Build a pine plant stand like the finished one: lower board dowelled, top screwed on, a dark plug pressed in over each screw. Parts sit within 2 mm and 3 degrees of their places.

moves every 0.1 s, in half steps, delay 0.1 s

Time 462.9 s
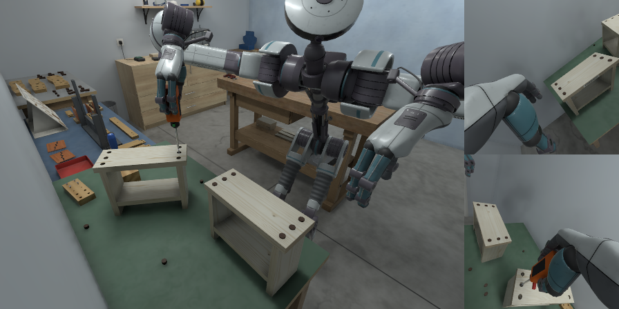C532 R455563427498600499479499402036t511531652i530585654m507590654e427543556 L573576348500600501580500560101t521503653i530382655m506382654e704554374

hold
hold
R501498502
hold
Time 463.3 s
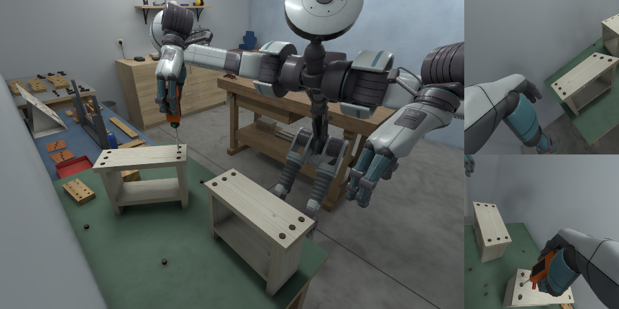C532 R455563427498600499479499402036t511531652i530585654m507590654e427543556 L573576348500600501580500560101t521503653i530382655m506382654e704554374

hold
hold
hold
R500500500
hold
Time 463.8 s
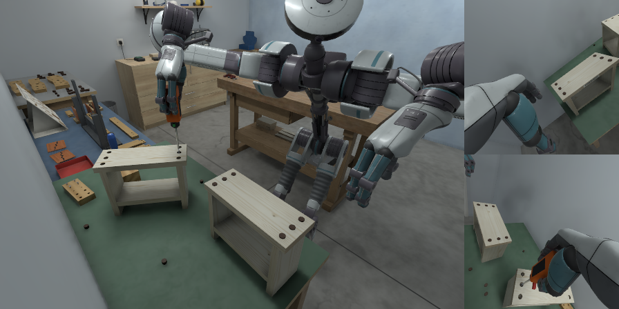C532 R455563427498600499479499402036t511531652i530585654m507590654e427544556 L573576348500600501580500560101t521503653i530382655m506382654e704554374

R502500499
R502500499
R502502499
R500502500
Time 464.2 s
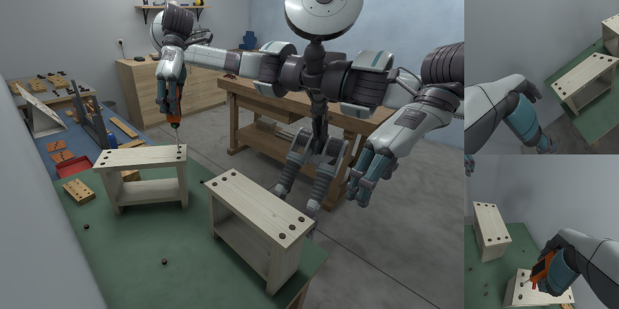C532 R455564427498600499479499402036t511531652i530585654m507590654e427544556 L573576348500600501580500560101t521503653i530382655m506382654e704554374

R500502500
R500502500
R500504500
hold
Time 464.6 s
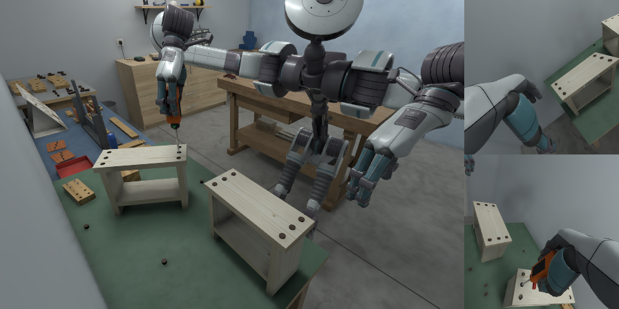C532 R455564427498600499479499402036t511531652i530585654m507590654e427544556 L573576348500600501580500560101t521503653i530382655m506382654e704554374

R500506500
R498510501
R498512501
R497512499
R497514499
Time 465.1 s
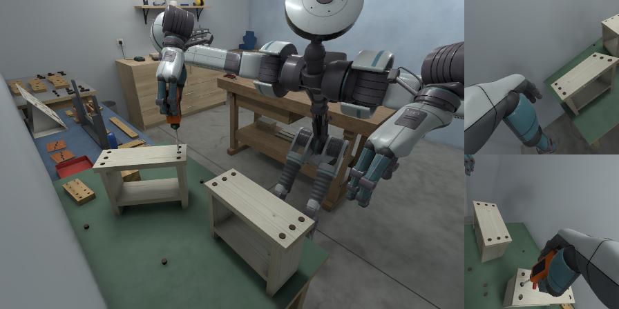C532 R455564427497600499479498402036t509531651i530584653m507591654e427544556 L573576348500600501580500560101t521503653i530382655m506382654e704554374

hold
R497514499
hold
R498514501t507521496m499490498
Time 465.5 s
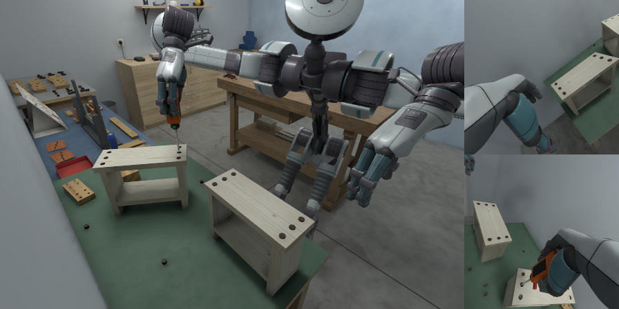C532 R455565427497600499479498402035t509531651i530584653m508591654e426544556 L573576348500600501580500560101t521503653i530382655m506382654e704554374

hold
R497514499
R497516499
hold
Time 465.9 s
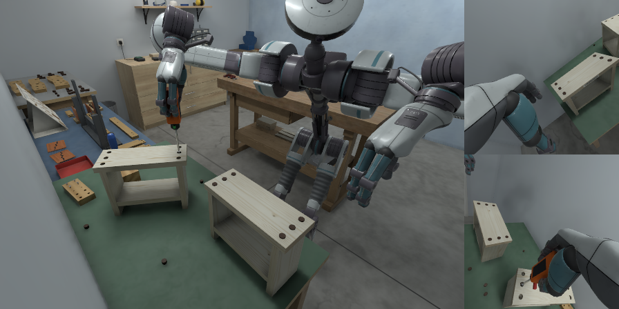C532 R455565427497600499479498402036t509531651i530584653m507591654e427545556 L573576348500600501580500560101t521503653i530382655m506382654e704554374

hold
hold
R497516499t508521496
hold
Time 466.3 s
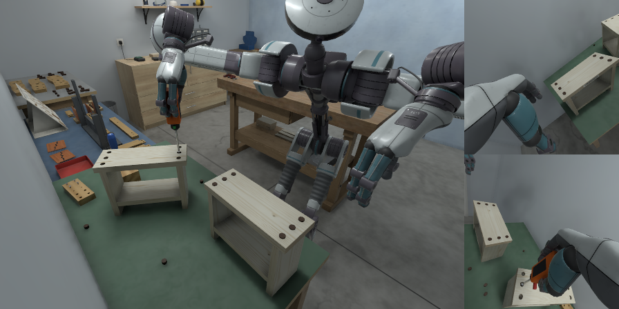C532 R455565427497600499479498402036t509531651i530584653m507591654e427545556 L573576348500600501580500560101t521503653i530382655m506382654e704554374

hold
R499516498
hold
R497516499
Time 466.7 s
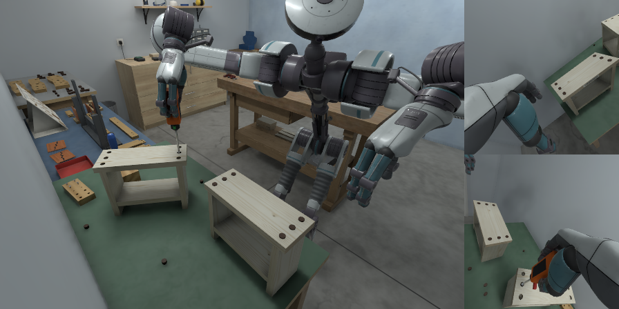C532 R455565427497600499479498402036t509531651i530584653m507591654e426545556 L573576348500600501580500560101t521503653i530382655m506382654e704554374

hold
hold
Rt509521496
hold
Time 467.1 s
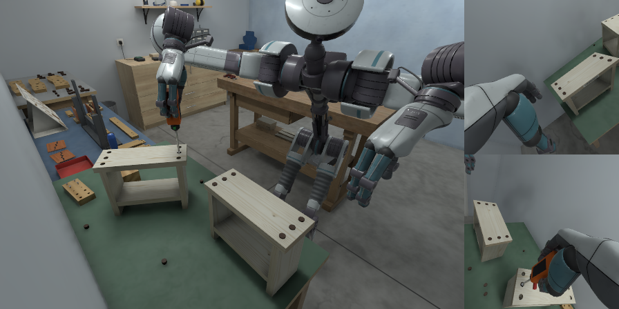C532 R455566427497600499480498402036t509531651i530584653m507591654e426545556 L573576348500600501580500560101t521503653i530382655m506382654e704554374

hold
hold
hold
hold
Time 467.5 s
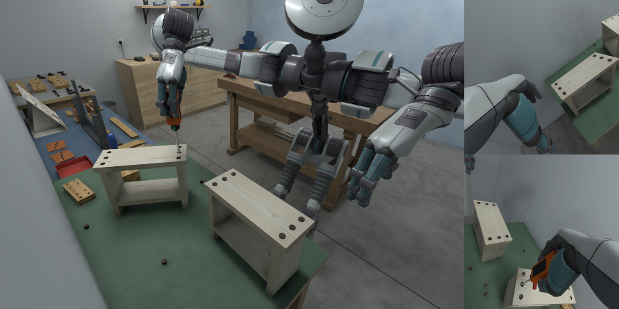C532 R455566427497600499480498402036t510531652i530584653m507591654e426545556 L573576348500600501580500560101t521503653i530382655m506382654e704554374

hold
hold
hold
hold
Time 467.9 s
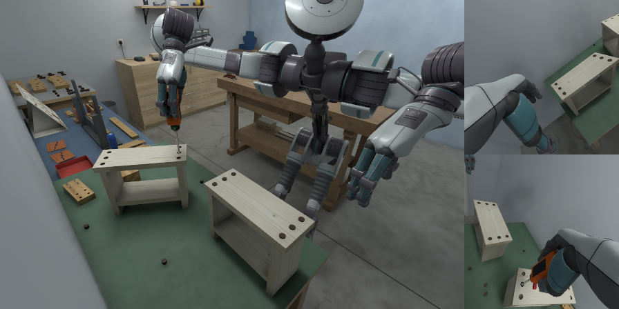C532 R455566427497600499480498402036t510531652i530584653m507591654e426545556 L573576348500600501580500560101t521503653i530382655m506382654e704554374

R498514501
hold
R497516499t509522496
R497518499
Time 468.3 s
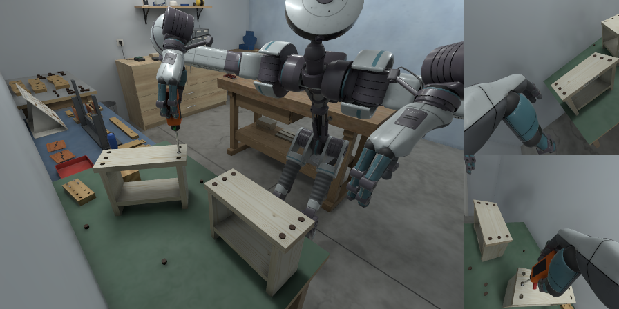C532 R455566427497600499480498402036t510531652i530584653m507591654e427545557 L573576348500600501580500560101t521503653i530382655m506382654e704554374

hold
R497518499e500500509
R497518499
R497518499
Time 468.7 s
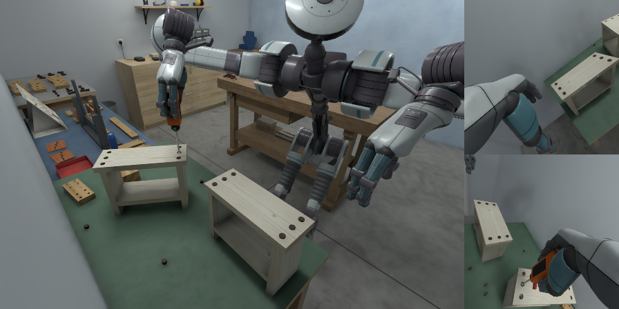C532 R455566427497600499480498402036t510531652i530584653m507591654e427544557 L573576348500600501580500560101t521503653i530382655m506382654e704554374

R497520499
hold
Rt513522495
hold
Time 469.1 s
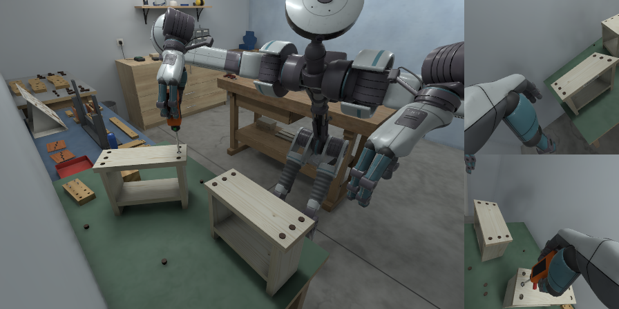C532 R455566427497600499480498402036t510531652i530584653m507591654e427544557 L573576349500600501580500560101t521503653i530382655m506382654e704554374

R497520499
hold
hold
R496520500
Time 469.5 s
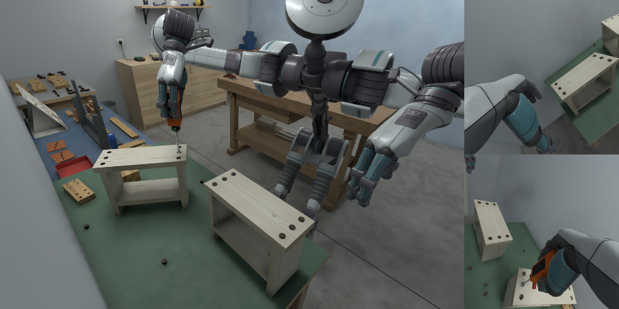C532 R455567426497600499480498402036t512531652i530585654m507591654e427544557 L573576349500600501580500560101t521503653i530382655m506382654e704554374

R496520500
hold
R497520499
hold
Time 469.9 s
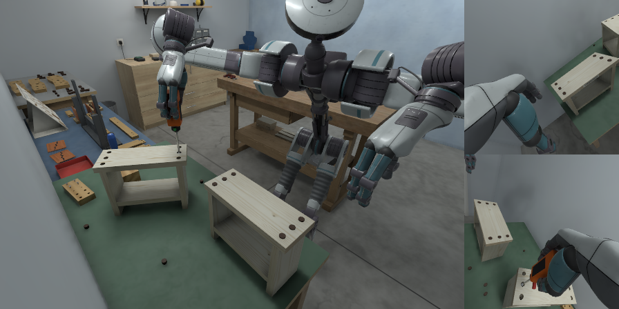C532 R455567427497600499480498402036t512532652i530585653m507591654e427545557 L573576349500600501580500560101t521503653i530382655m506382654e704554374

R497520499
R496522500
hold
hold
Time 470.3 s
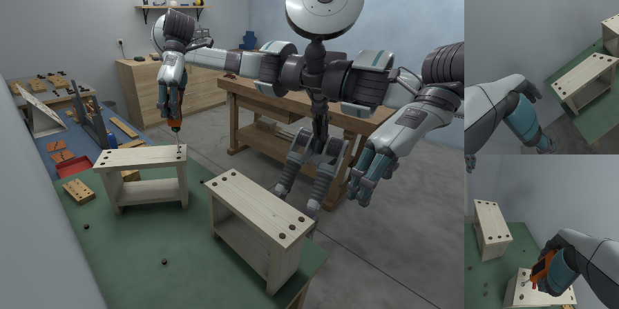C532 R455567426497600499480498402036t512532651i530585653m507591654e427545557 L573576349500600501580500560101t521503653i530382655m506382654e704554374

hold
R497522499
hold
hold
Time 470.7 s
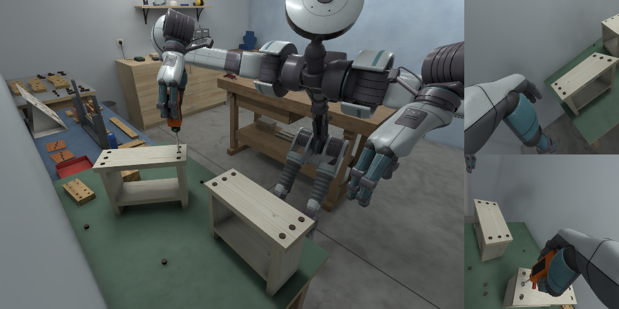C532 R455567426497600499480498402036t512532651i530585653m507591654e427545557 L573576349500600501580500560101t521503653i530382655m506382654e704554374

R496522500
R496522500
hold
R496522500
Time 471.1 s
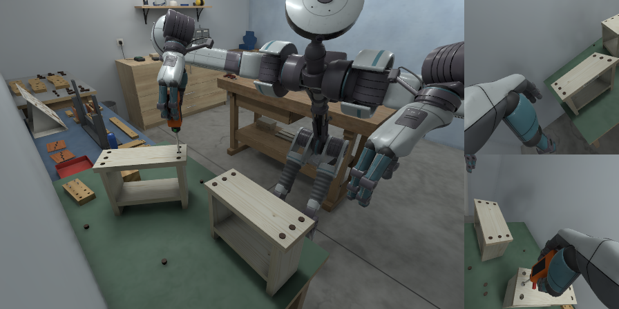C532 R455567427497600499480498402036t512532651i530585653m507591654e427545557 L573576349500600501580500560101t521503653i530382655m506382654e704554374

R496524500
hold
hold
hold
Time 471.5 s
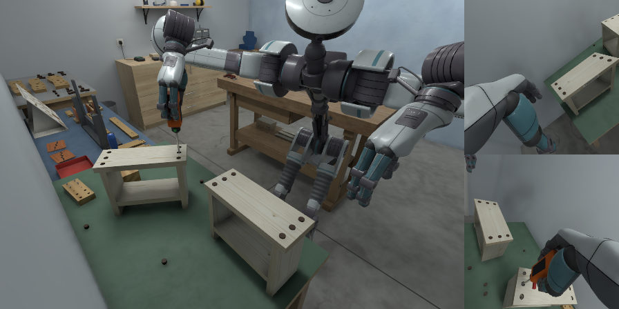C532 R455568427497600499480498402036t512532651i530585653m507591654e427545557 L573576349500600501580500560101t521503653i530382655m506382654e704554374

R497524499
hold
R496524500
hold
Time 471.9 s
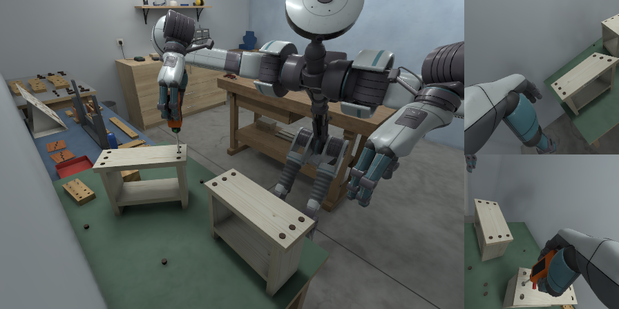C532 R455568427497600499480498402036t512532651i530585653m507591654e427545557 L573576349500600501580500560101t521503653i530382655m506382654e704554374

R496524500
hold
R496524500
R495526498
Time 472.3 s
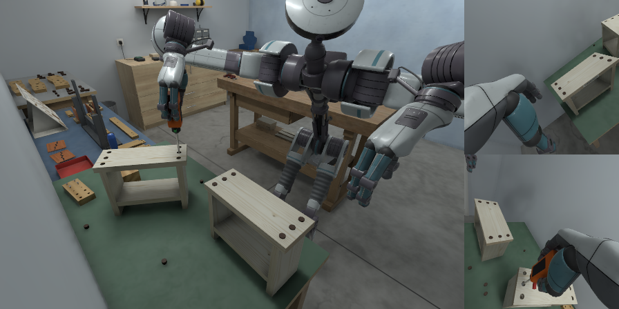C532 R455568427497600498480498402036t512532651i530585653m507591654e427545557 L573576349500600501580500560101t521503653i530382655m506382654e704554374

hold
R496526500
R496528500501504497500
R496528500
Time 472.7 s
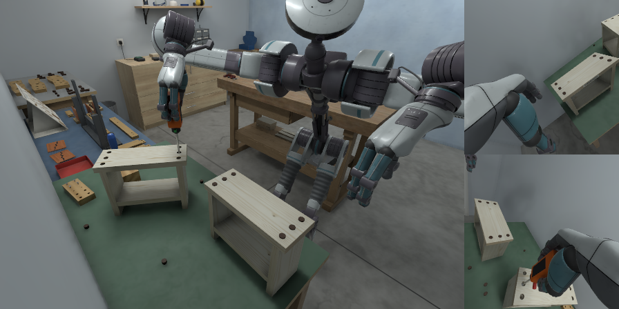C532 R455568427497600498480498402036t511532651i530585653m507591654e427545557 L573576349500600501580500560101t521503653i530382655m506382654e704554374

R496530500
hold
R495530498
R495532498
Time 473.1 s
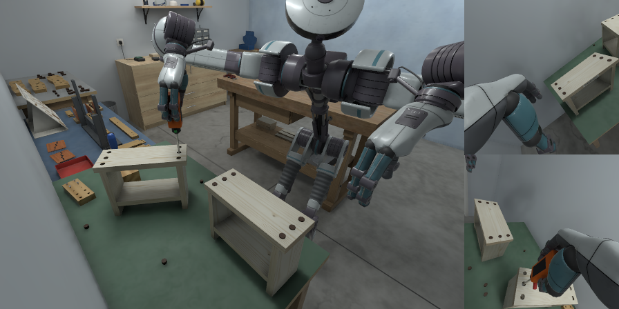C532 R455569427497600498480497402036t510532651i530585653m507591654e427546558 L573576349500600501580500560101t521503653i530382655m506382654e704554374

hold
hold
hold
hold
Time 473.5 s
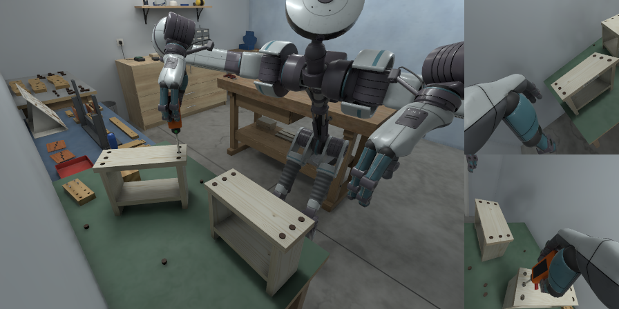C532 R455569426497600498481497402035t506532650i530583653m508592654e427546558 L573576349500600501580500560101t521503653i530382655m506382654e704554374

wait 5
R494526501
R494522501
R493514499
R495506498
R496494500
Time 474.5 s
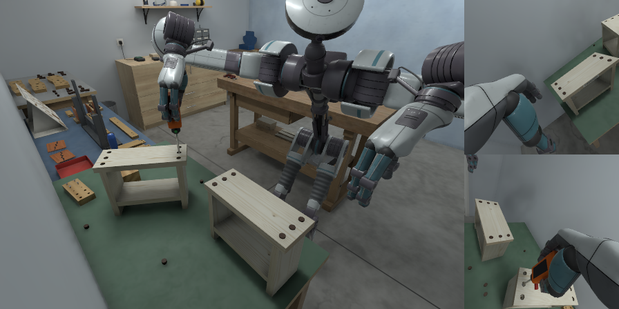C532 R455568426497600498481498402036t508531651i530583653m508592654e427546557 L573576348500600501580500560101t521503653i530382655m506382654e704554374

R498484501
R500470500t507522495i499489497m499491498
R500454500t501523494i500487497m500493498e501480493
R496444500t499522494e501476490
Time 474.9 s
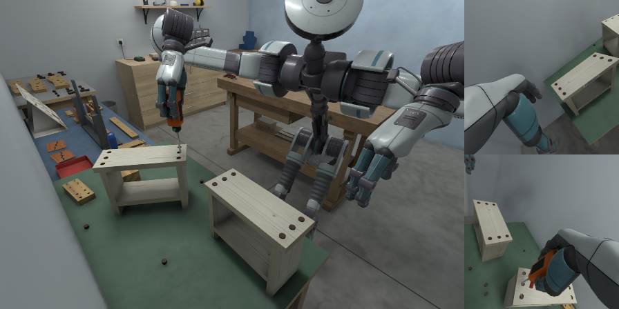C532 R455564427498600499479498402036t518531652i530587654m506589655e427544556 L573576348500600501580500560101t521503653i530382655m506382654e704554374

R488440502e502476492
R462438506500504500500t500522495m500492498
R436446509
R409458510500506500500t500521495
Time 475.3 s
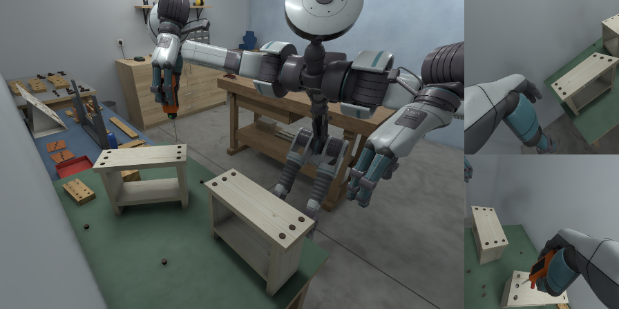C532 R450552427498600499477498403036t514531652i530586654m507591655e427540556 L573576348500600501580500560101t521503653i530382655m506382654e704555374

R392474513500506500500
R384486515501508502500t500521494e504502519
R383494516501506502500
R384498515499506503500
